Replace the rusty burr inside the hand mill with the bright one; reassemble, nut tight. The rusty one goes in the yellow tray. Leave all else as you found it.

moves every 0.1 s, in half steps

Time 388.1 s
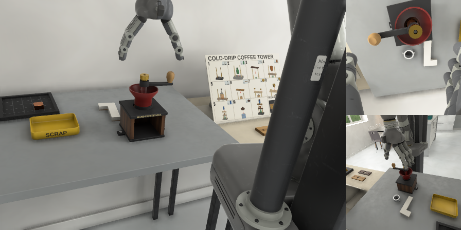C525 R491558479500600500402500481152t500408676i530590678m500590678r470590678e560470411

Rt500501500i500499500m500499500r500499500
R500500500500506500500t500509500i500491500m500491500r500491500
R500500498500516500500t500512500i500488500m500488500r500488500
R499500494500532500500t500510499i500489499m500489499r500489499
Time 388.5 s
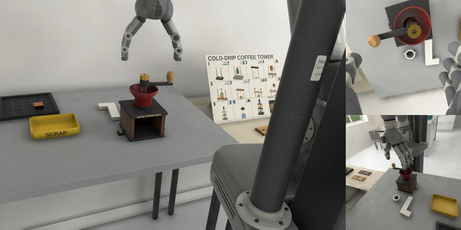C525 R491558479500600500400500490138t500418677i530579679m500579679r470579679e560470411

R498500490500552500500t500508499i500490499m500490499r500490499
R496500489500568500500t500507500i500489500m500489500r500489500
R496500490500578500500t500507500i500488500m500488500r500488500
R498500490500582500500t500507500i500488500m500488500r500488500
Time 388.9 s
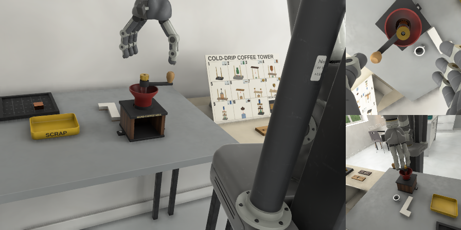C525 R490558477500600500409500542116t500426676i530565678m500565678r470565678e559469409

R499500492500582500500t500508499i500488500m500488500r500488500
R499500492500582500500t500508499i500489500m500489500r500489500
R499500494500582500500t500509500i500495500m500495500r500495500
R499500494500582500500t500510500i500496500m500496500r500496500
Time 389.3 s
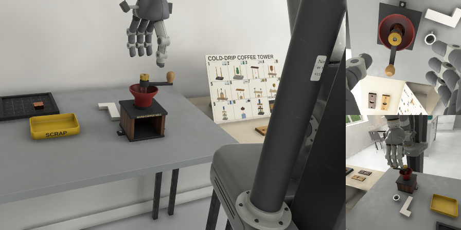C525 R490558475500600500452500588096t500435676i530555678m500555678r470555678e558469407

R497500494500582500500t500511500
R497500494500582500500t500502500i500497500m500497500r500497500
R499500494500582500500t500513500i500491500m500491500r500491500
R499500494500582500500t500504500i500499500m500499500r500499500
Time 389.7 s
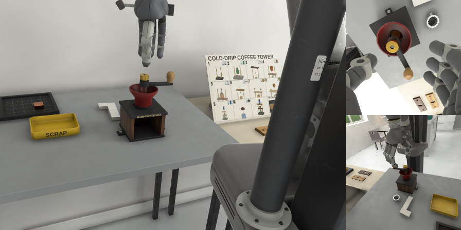C525 R489558474500600500513500599080t500445676i530549678m500549678r470549678e557469405

R499500494500582500500t500501500i500501500m500501500r500501500
R499500494500582500500t500499500i500504500m500504500r500504500
R499500494500582500500i500502500m500502500r500502500
R499500494500582500500
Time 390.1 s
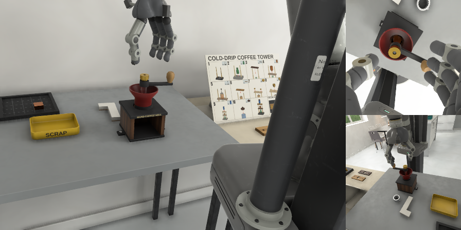C525 R489558473500600500569500572083t500445676i530552678m500552678r470552678e556468403

R497500494500582500500
R499500494500584500500
R499500494500584500500
R499500494500582500500
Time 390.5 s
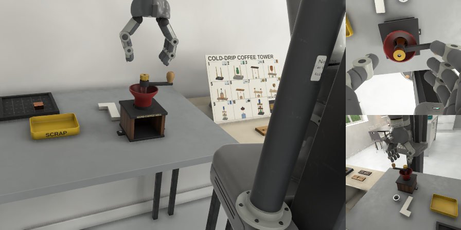C525 R488558471500600500599500517083t500445676i530552678m500552678r470552678e555468402

R497500492500582500500
R496500490500582500500
R498500490500582500500
R498500490500572500500
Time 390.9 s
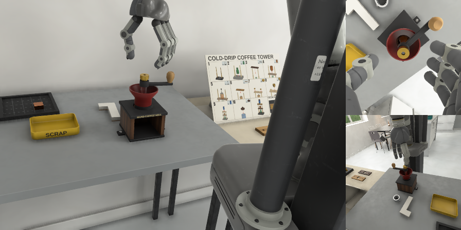C525 R488558469499600500590500456083t500445676i530552678m500552678r470552678e555468400

R499500492500560498500
R497500492500544498500
R499500496500528500500
R500500498500516500500
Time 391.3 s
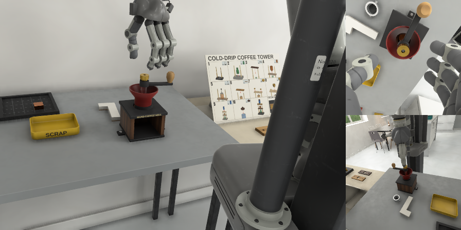C525 R488558468500600500573500432083t500445676i530552678m500552678r470552678e554468399

hold
hold
hold
R502500500i500499500m500499500r500499500
R500508500t500509500i500491500m500491500r500491500
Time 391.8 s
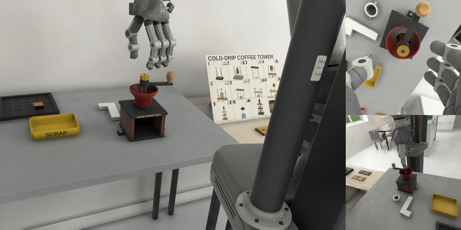C525 R487558468500600500572500431083t500445676i530552678m500552678r470552678e554468399

R500518500t500512500i500488500m500488500r500488500
R498532500t500512500i500488500m500488500r500488500
R498544502t500512500i500488500m500488500r500488500
R498546502t500512500i500488500m500488500r500488500
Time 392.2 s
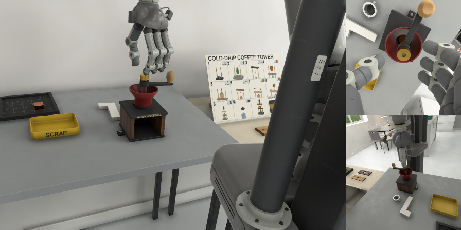C525 R487565468500600500572500431057t500458676i530538678m500538678r470538678e553469400

R498542502t500513500i500488500m500488500r500488500
R500528500t500513500i500488500m500488500r500488500
R502518500t500513500i500488500m500488500r500488500
Rt500513500i500488500m500488500r500488500
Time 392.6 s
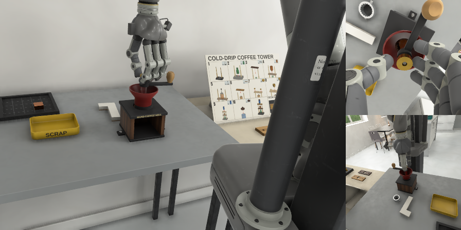C525 R487572468500600500572499431028t500473676i530523678m500524678r470523678e551469401

R500502500t500503498i500499499m500498499r500499499
Rt500509495i500498498m500494497r500498498
Rt500520490i500493496m500488495r500493496
Rt500528486i500487495m500482493r500487495
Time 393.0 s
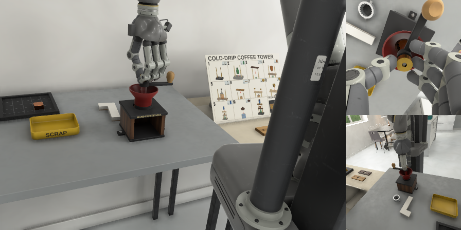C525 R487572469500600500572500431021t500479674i530517676m500523678r470517676e551469401

Rt500525488
R502498498t500526487i500492497m500477492r500492497
R504498497500498502500t500525488i500495499m500476492r500495499
R503498495500494502500m500475491
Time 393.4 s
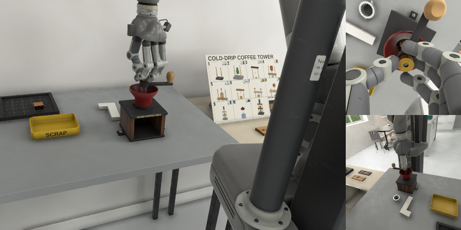C525 R487572469500600500573500431019t500482674i530505672m500525678r470505672e551470402

R503498495500488500500t500525488i500498500r500498500
R501498496502476500500m500474491
R501498496502466500500
R503498495500452502500
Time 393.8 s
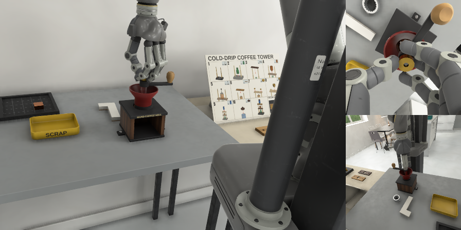C525 R486572469500600500583500444020t500482674i530503672m500525679r470503672e551469402

R503498495500438500500
R505498495500422500500
R506498497500412500500
R506498497500406502500
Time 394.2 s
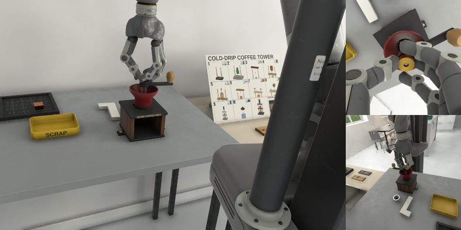C525 R486572468500600500600500495019t500482674i530503672m500525679r470503672e552469403

R506498497500400502500
R508498499500400500500i500499500m500472490r500499500
R508498501500400500500
R506498501500400500500
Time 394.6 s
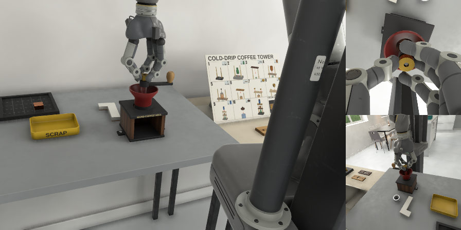C525 R486572467500600500576500565019t500483674i530502672m500525679r470502672e554469404

R507498503500402502500
R507498505500402502500
R507498505500400500500
R505498505500400500500
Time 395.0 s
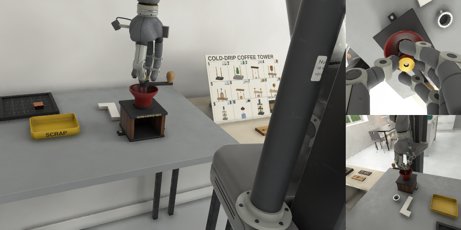C525 R487572467500600501512499599019t500483674i530502672m500525679r470502672e556469405

R505498507498400500500
R503498508498400500500
R501498508500402500500
R501498508500400500500
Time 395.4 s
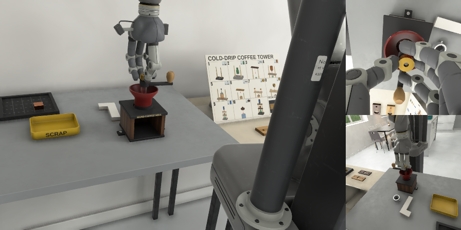C525 R488572467500600500441500581019t500483674i530502672m500525679r470502672e558469406

R499498508500400500500
R497498509500400500500
R497498507500400500500
R497498507500400500500t500525489m500471489
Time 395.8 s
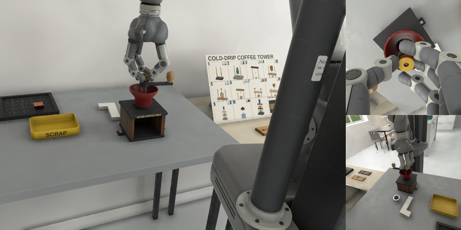C525 R488572468500600500402500518019t500483674i530502672m500525679r470502672e560469408

R495498505500402500500
R495498505500402498500
R494500503502400498500
R494500501502400500500
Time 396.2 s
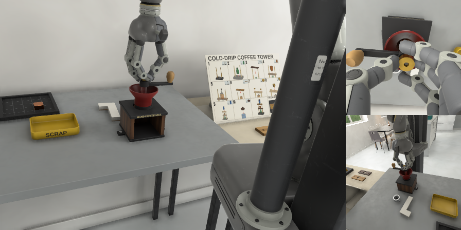C525 R488572469500600500415500447019t500483674i530502672m500525679r470502672e561470411

R494500501500400500500
R494500499500400500500
R495500497500398500500
R495500497500398500500
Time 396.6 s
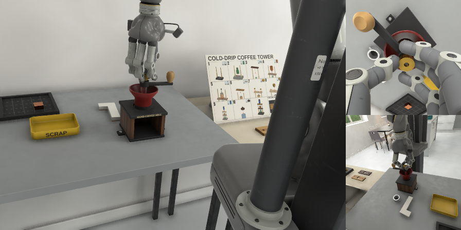C525 R488572469499600500475500403019t500483675i530502672m500525679r470502672e563470413

R495500497500412500500t500523489
R497500494500432500500
R499500494502460500500
hold
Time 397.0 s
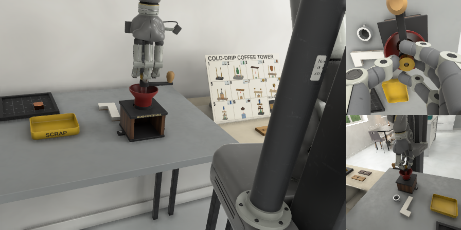C525 R487572469499600500523500403019t500483675i530502672m500525679r470502672e564471415

R501500494500496498500
hold
R501500496500500500500
hold
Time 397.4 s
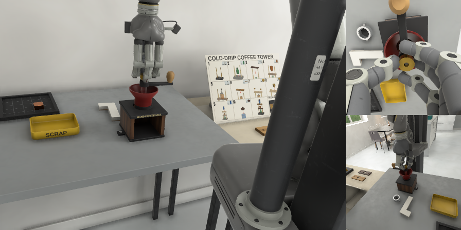C525 R487572469500600500526500404019t500483675i530502672m500525679r470502672e564471415

Rt500519491m500476491
R501500494t500508497m500489497
R503500491t500499500m500501500
R503500491500506500500t500498500i500502500m500502500r500502500
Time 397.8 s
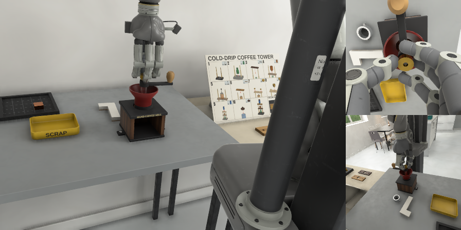C525 R487572469500600500526500403023t500480675i530502672m500526679r470502672e564471415

R501500494500512500500t500498499i500504500m500504500r500504500
R501500496500528500500t500498499i500505500m500505500r500505500
R501500496500546500500t500492500i500517504m500507500r500517504
R502500498500568500500t500491500i500519505m500503499r500519505
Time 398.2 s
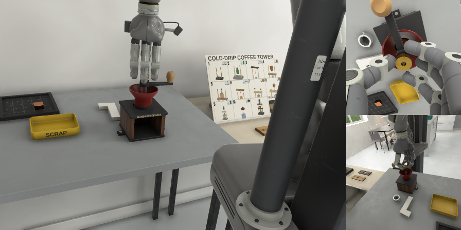C525 R487572468500600500505500400032t500475675i530509673m500531679r470509673e563470414

R502500500500590500500t500491500i500516504m500498499r500516504
R500500500500598500500t500496500i500510502m500496499r500510502
R500500500500600500500t500500501i500506502r500505502
R500500500500602500500m500498500r500503501
